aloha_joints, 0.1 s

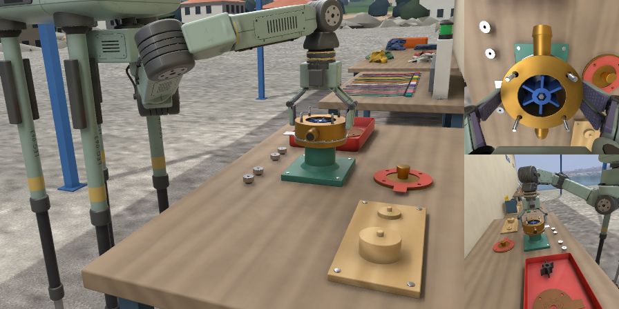R joints 58 110 -76 110 -67 96 -34, 663 12 114, 0 0 -100, 100 0 0, 120. Torso joints 581. Base. Camera 901 -967 350, -41 86 -29, 91 42 -5
[1.005, 1.918, -1.327, 1.915, -1.164, 1.668, -0.599, 1.00, 0.581, 0.000, 0.000, 0.000]

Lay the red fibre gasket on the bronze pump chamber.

[1.004, 1.922, -1.321, 1.912, -1.158, 1.673, -0.598, 1.00, 0.581, 0.000, 0.000, 0.000]
